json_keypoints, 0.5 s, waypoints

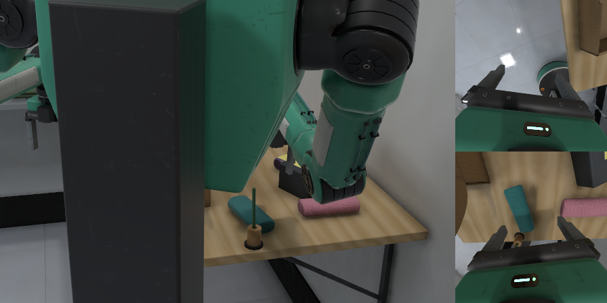R 633 -9 888, -3 3 -100, 59 -80 -4, 110. L 500 478 936, 0 0 -100, 0 -100 0, 110. Base. Camera -767 -287 1523, 89 24 -38, 27 -96 2
{"right": {"points": [636.0, -12.2, 1007.4, 594.0, 43.6, 890.2, 671.3, -60.8, 884.9]}, "left": {"points": [500.8, 478.7, 1056.5, 500.5, 413.4, 936.6, 500.4, 543.4, 936.3]}, "base": [0.0, 0.0, 0.000]}

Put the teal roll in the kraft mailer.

{"right": {"points": [624.7, -2.7, 1004.5, 578.0, 51.8, 888.4, 661.6, -47.5, 880.9]}, "left": {"points": [500.6, 478.7, 1056.5, 500.5, 413.5, 936.6, 500.4, 543.5, 936.4]}, "base": [-0.2, 0.1, 0.000]}
